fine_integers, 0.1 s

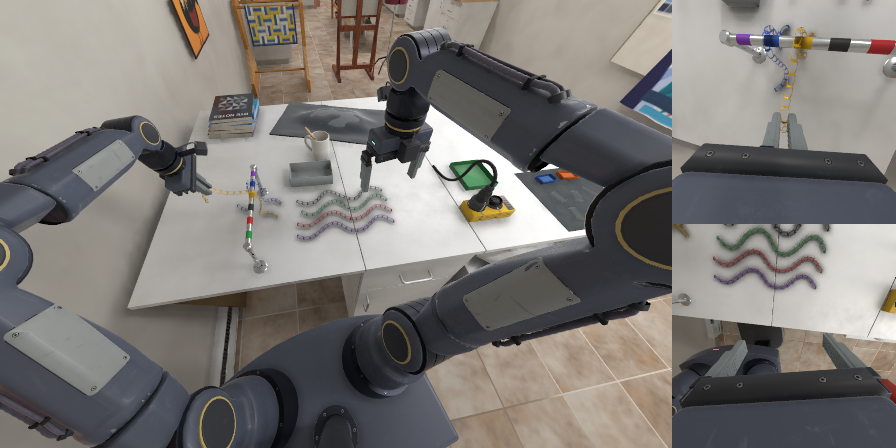R 349 -277 292, 0 0 -100, 0 -100 0, 110. L 615 151 171, 24 -21 -95, -95 16 -28, 10. Camera 41 -27 636, 55 -22 -81, -37 -93 0
34933,-27723,29155,-31402,-3,31,11000,61452,15078,17059,-19451,23505,-4986,994

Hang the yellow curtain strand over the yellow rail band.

34917,-27705,29163,-31409,-1,20,11000,61586,15743,12521,-20011,24076,-5351,0
